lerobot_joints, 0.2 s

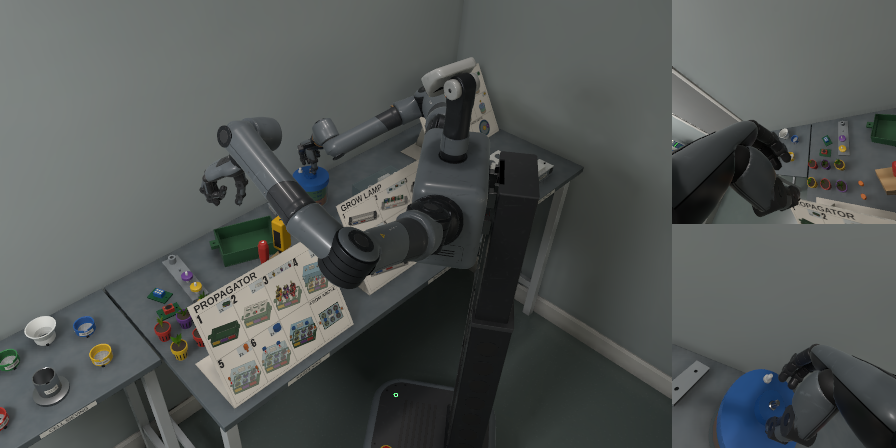R joints 18 82 -42 109 35 -70 97, 542 -472 152, 0 -1 -100, 62 -78 0, 50, tips 16 14 123, 27 79 124, 6 80 125, -13 40 66. L joints 99 87 -69 100 -88 79 -142, 550 209 512, 0 0 -100, -100 -1 0, 33, tips 17 -22 124, 26 -72 125, 6 -71 124, -13 -40 67. Torso joints 798. Base. Camera 48 1256 1366, 18 -75 -64, -98 -22 -1
{"right_j1.pos": 18.0, "right_j2.pos": 81.7, "right_j3.pos": -41.5, "right_j4.pos": 108.7, "right_j5.pos": 34.8, "right_j6.pos": -69.7, "right_j7.pos": 96.5, "right_grip.pos": 52, "right_thumb_x.pos": 16.4, "right_thumb_y.pos": 13.6, "right_thumb_z.pos": 123.2, "right_index_x.pos": 26.5, "right_index_y.pos": 79.4, "right_index_z.pos": 124.3, "right_middle_x.pos": 5.6, "right_middle_y.pos": 79.9, "right_middle_z.pos": 124.5, "right_ring_x.pos": -13.1, "right_ring_y.pos": 40.1, "right_ring_z.pos": 65.8, "left_j1.pos": 99.5, "left_j2.pos": 87.2, "left_j3.pos": -69.3, "left_j4.pos": 100.5, "left_j5.pos": -88.5, "left_j6.pos": 78.9, "left_j7.pos": -141.5, "left_grip.pos": 34, "left_thumb_x.pos": 16.8, "left_thumb_y.pos": -22.1, "left_thumb_z.pos": 123.6, "left_index_x.pos": 25.8, "left_index_y.pos": -71.6, "left_index_z.pos": 124.8, "left_middle_x.pos": 5.6, "left_middle_y.pos": -71.4, "left_middle_z.pos": 124.5, "left_ring_x.pos": -13.1, "left_ring_y.pos": -40.3, "left_ring_z.pos": 66.8, "t1.pos": 797.9, "forward.pos": 0.0, "left.pos": 0.0, "turn_left.pos": 0.0}

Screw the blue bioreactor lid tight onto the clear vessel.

{"right_j1.pos": 12.7, "right_j2.pos": 89.4, "right_j3.pos": -40.6, "right_j4.pos": 109.5, "right_j5.pos": 38.4, "right_j6.pos": -46.2, "right_j7.pos": 76.7, "right_grip.pos": 51, "right_thumb_x.pos": 16.3, "right_thumb_y.pos": 13.9, "right_thumb_z.pos": 123.2, "right_index_x.pos": 26.0, "right_index_y.pos": 79.4, "right_index_z.pos": 124.3, "right_middle_x.pos": 5.6, "right_middle_y.pos": 79.4, "right_middle_z.pos": 124.5, "right_ring_x.pos": -13.1, "right_ring_y.pos": 40.1, "right_ring_z.pos": 66.7, "left_j1.pos": 99.5, "left_j2.pos": 87.1, "left_j3.pos": -69.4, "left_j4.pos": 100.4, "left_j5.pos": -88.6, "left_j6.pos": 78.9, "left_j7.pos": -141.5, "left_grip.pos": 34, "left_thumb_x.pos": 16.7, "left_thumb_y.pos": -22.2, "left_thumb_z.pos": 123.6, "left_index_x.pos": 25.5, "left_index_y.pos": -71.1, "left_index_z.pos": 124.8, "left_middle_x.pos": 5.6, "left_middle_y.pos": -70.9, "left_middle_z.pos": 124.4, "left_ring_x.pos": -13.3, "left_ring_y.pos": -40.3, "left_ring_z.pos": 66.0, "t1.pos": 797.9, "forward.pos": 0.0, "left.pos": 0.0, "turn_left.pos": 0.0}
